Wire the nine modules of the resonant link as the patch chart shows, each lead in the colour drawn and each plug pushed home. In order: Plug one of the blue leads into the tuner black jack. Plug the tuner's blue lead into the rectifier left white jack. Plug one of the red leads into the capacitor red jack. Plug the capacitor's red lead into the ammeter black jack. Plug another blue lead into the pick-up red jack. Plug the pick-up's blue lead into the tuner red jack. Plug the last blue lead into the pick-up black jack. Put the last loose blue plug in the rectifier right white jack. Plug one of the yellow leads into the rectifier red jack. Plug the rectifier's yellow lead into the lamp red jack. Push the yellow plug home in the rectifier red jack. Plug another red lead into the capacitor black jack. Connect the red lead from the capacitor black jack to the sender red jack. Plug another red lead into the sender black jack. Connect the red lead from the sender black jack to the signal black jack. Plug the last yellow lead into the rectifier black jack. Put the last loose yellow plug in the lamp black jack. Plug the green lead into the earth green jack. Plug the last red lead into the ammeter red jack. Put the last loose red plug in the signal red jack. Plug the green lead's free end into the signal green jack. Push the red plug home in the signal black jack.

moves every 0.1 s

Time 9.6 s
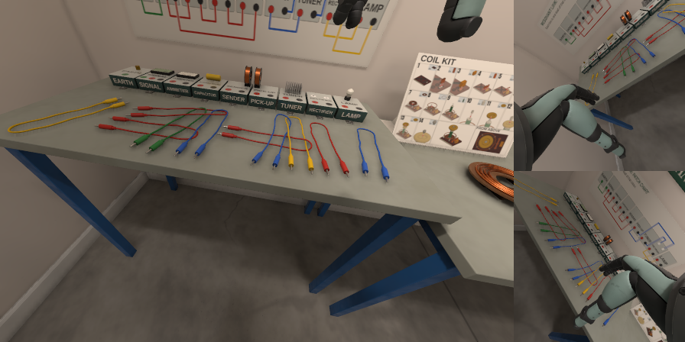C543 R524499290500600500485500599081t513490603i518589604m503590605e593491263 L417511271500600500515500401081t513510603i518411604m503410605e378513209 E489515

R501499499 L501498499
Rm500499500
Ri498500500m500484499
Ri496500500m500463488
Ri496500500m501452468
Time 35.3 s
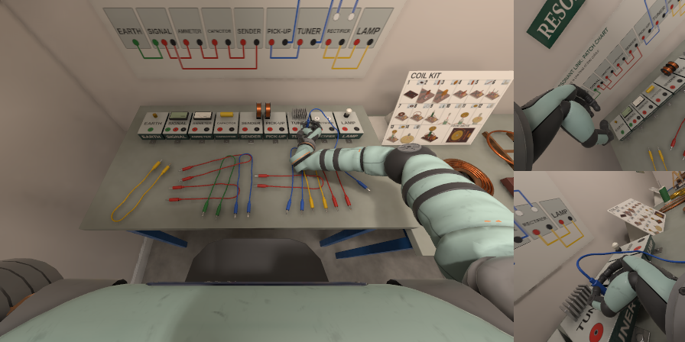C559 R555628383475511596597499525000t516530589i516547591m506538552e587581300 L427523343500600500499500400012t514478591i514444592m505463562e382514272 E500555

hold
hold
hold
hold
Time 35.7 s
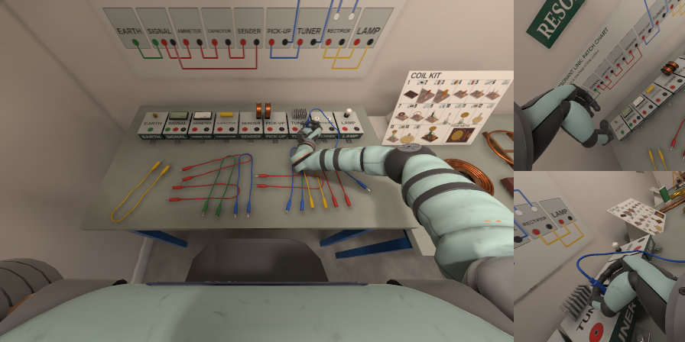C559 R555628383475511596597499525000t516530589i516547590m506538552e587581299 L427523343500600500499500400012t514478591i514444592m505463562e382514272 E500555

R501502498496501500500
R501503498493500498500
R502505497490500497500
R502507496489500498500
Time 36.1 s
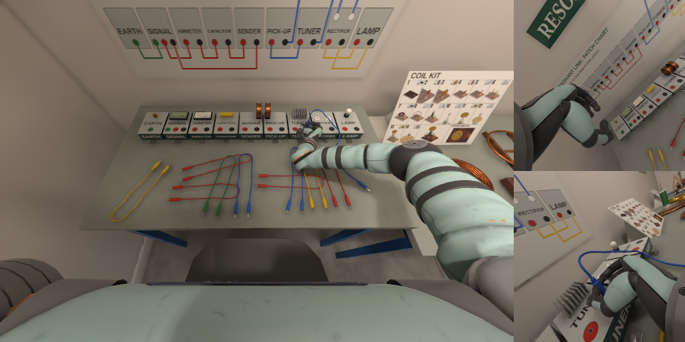C559 R555629382476522594597499525000t516530589i516547591m506538552e588578300 L427523343500600500499500400012t514478591i514444592m505463562e382514272 E500555

R501507497492500499500
R501509498e496499503
R501511498498500500500
R500512498
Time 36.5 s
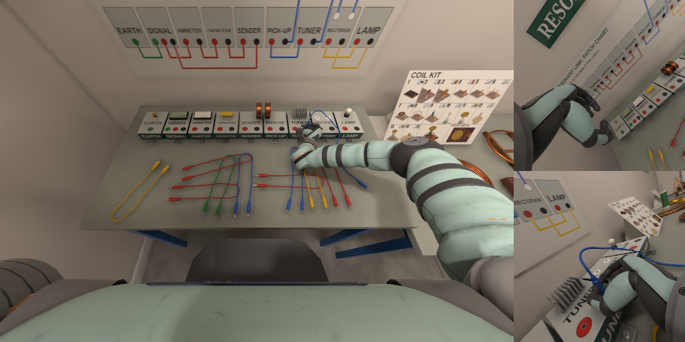C559 R556632382476527593597499525000t518530588i516547591m506538552e588577301 L427523343500600500499500400012t514478591i514444592m505463562e382514272 E500555

R500510499t500518492i505482485
R500510499t499519489i504482487
hold
hold
hold
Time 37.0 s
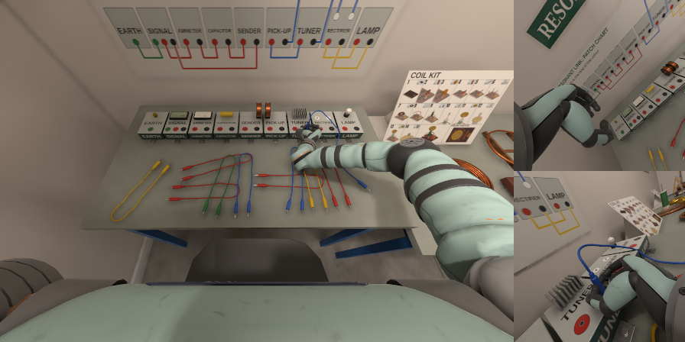C559 R556633382476528593597499525000t519530589i516547590m505538552e587578302 L427523343500600500499500400012t514478591i514444592m505463562e382514273 E500555

R501503499
R501500499t499514492i503486491
R501499499t500505498i501494498
Rt501500500i501500500
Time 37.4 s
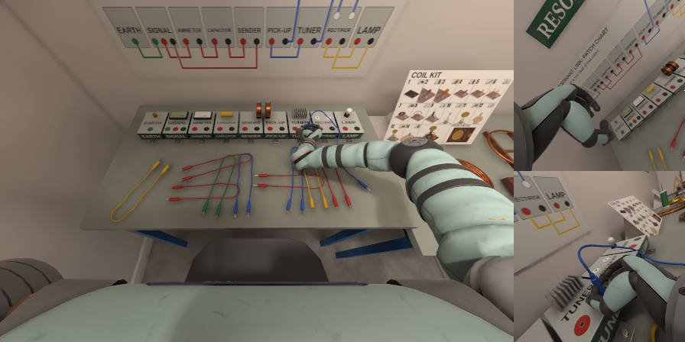C559 R556633382476528593597499525001t518529589i516547591m505538552e588577301 L427523343500600500499500400012t514478591i514444592m505463562e382514272 E500555

Rt500499500i500501500
Rt500499499i500502499
Rt500498500
Rt499495500i499507500m500500502
Rt497493501i498508501m500498504
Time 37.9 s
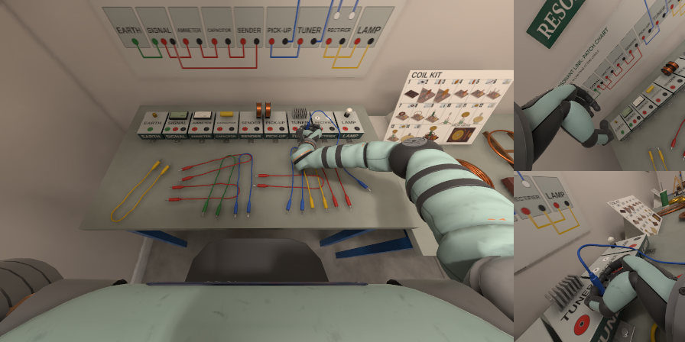C559 R556633382476528593597500525005t519526589i516550590m505538552e588577300 L427523343500600500499500400012t514478591i514444592m505463562e382514271 E500555

R501499499t496495501m500500506
Rt497499501i499502501m500498508
Rm500501509
R502498496m500501508
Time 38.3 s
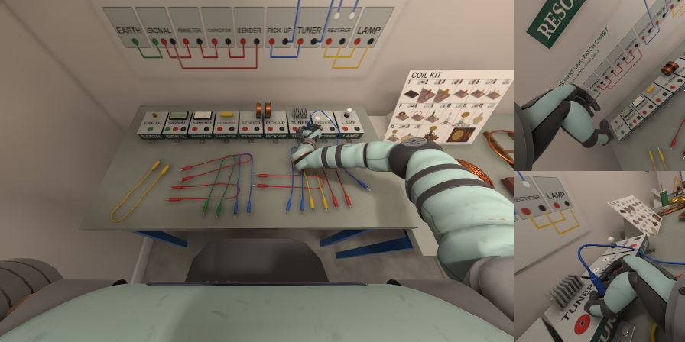C559 R556633382476528593597500525011t515522590i514556592m505535560e588577301 L427523343500600500499500400012t514478591i514444592m505463562e382514272 E500555

R504496492m499503507
R506493485
R507490479t499500500m500500501
R506485475m500500499
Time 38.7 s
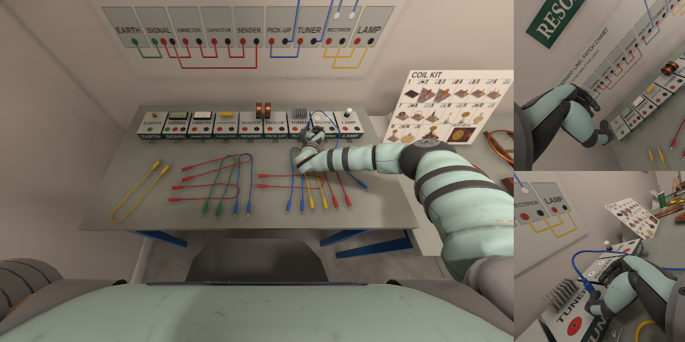C559 R557630375476528593597500525012t515522590i514556592m505537566e593576298 L427523343500600500499500400012t514478591i514444592m505463562e382514271 E500555

R505480473m500500498
R504476472m500500498
R503473471m500500498
R503470472m500500498
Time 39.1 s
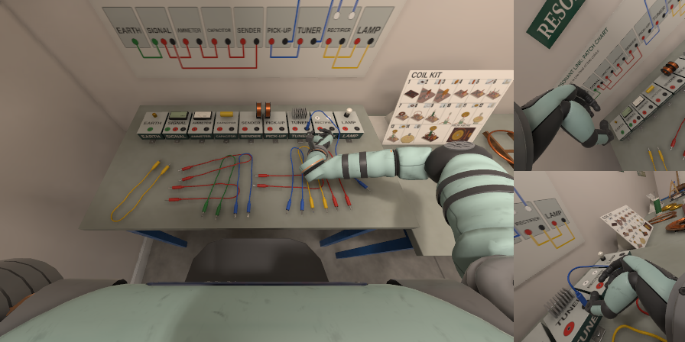C559 R559621363476529593597500525012t514522590i514556592m505537564e603573294 L427523343500600500499500400012t514478591i514444592m505463562e382514271 E500555

R503468473
R502463476
R501459479
R500458482
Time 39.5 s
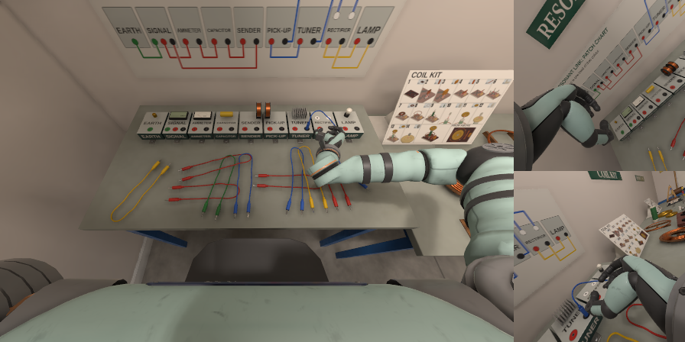C559 R560605353476529593597500525012t514522590i514556592m505537563e611568289 L427523343500600500499500400012t514478591i514444592m505463562e382514271 E500555

R500461485
R500470490
R500480494
R500489497
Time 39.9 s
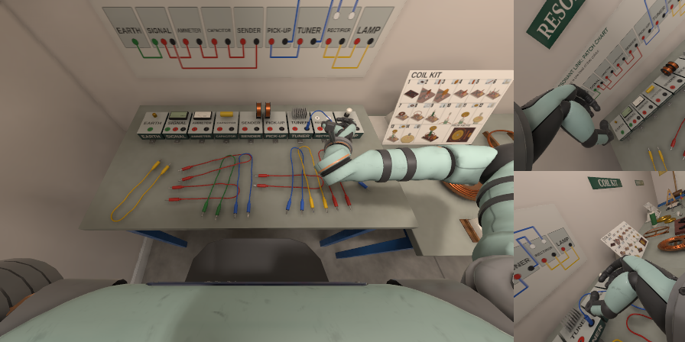C559 R559593348476528593597500525012t514522590i514556592m505537563e615564287 L427523343500600500499500400012t514478591i514444592m505463562e382514272 E500555

hold
hold
hold
R500499498
hold
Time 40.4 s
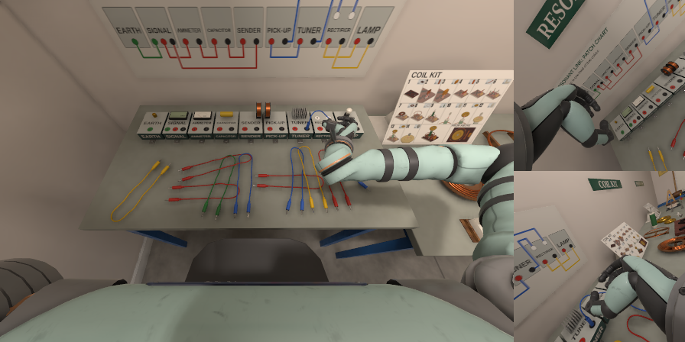C559 R559592348476528593597500525012t514522590i514556592m505537563e615564286 L427523343500600500499500400012t514478591i514444592m505463562e382514272 E500555

R499498499501500502500e498498502
R498498499502501506500e498500502
R498497499504503512500
R497496499506504518500
